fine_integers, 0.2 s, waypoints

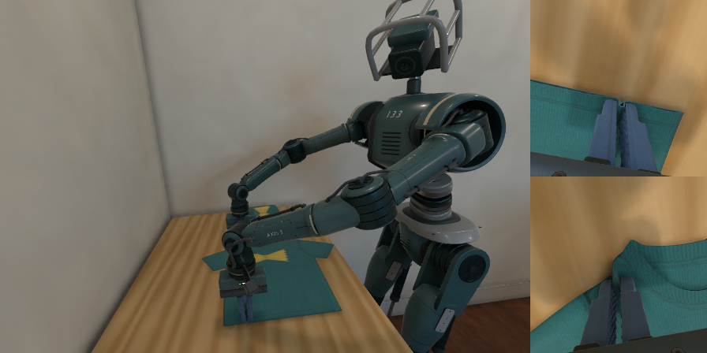R 578 -178 14, -1 -1 -100, -100 0 1, 7. L 578 218 15, 0 1 -100, 100 0 0, 6. Base. Camera 552 817 510, -7 -97 -23, -99 9 -7
57760,-17788,1426,22102,-22139,-2,665,57831,21766,1452,-22116,-22208,-91,625,0,0,0

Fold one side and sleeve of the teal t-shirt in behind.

57733,-17821,1178,22086,-22118,-6,750,57818,21763,1155,-22108,-22180,-54,717,-23,-21,-2
